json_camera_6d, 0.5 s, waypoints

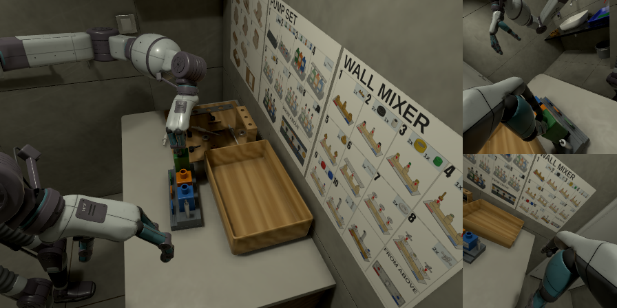R -195 178 533, -2 72 69, 99 -7 10, 119, tips 21 -14 152, 30 130 154, 6 130 154. L -166 -24 946, -2 75 66, 10 -66 75, 6, tips 22 -40 153, 23 -78 154, 9 -55 79. Camera 1711, 2 -72 -69
{"right": {"position": [-0.195, 0.178, 0.533], "rotation": [-0.115, -0.688, 0.717, 0.993, -0.067, 0.095], "gripper": 0.119, "thumb": [0.021, -0.014, 0.152], "index": [0.030, 0.130, 0.154], "middle": [0.006, 0.130, 0.154]}, "left": {"position": [-0.166, -0.024, 0.946], "rotation": [-0.995, -0.080, 0.063, 0.100, -0.659, 0.745], "gripper": 0.006, "thumb": [0.022, -0.040, 0.153], "index": [0.023, -0.078, 0.154], "middle": [0.009, -0.055, 0.079]}}

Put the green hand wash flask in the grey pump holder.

{"right": {"position": [-0.195, 0.178, 0.533], "rotation": [-0.115, -0.688, 0.717, 0.993, -0.067, 0.095], "gripper": 0.119, "thumb": [0.021, -0.014, 0.152], "index": [0.030, 0.130, 0.154], "middle": [0.006, 0.130, 0.155]}, "left": {"position": [-0.166, -0.018, 0.952], "rotation": [-0.995, -0.076, 0.066, 0.100, -0.665, 0.740], "gripper": 0.000, "thumb": [0.025, -0.062, 0.146], "index": [0.027, -0.057, 0.147], "middle": [0.009, -0.056, 0.079]}}
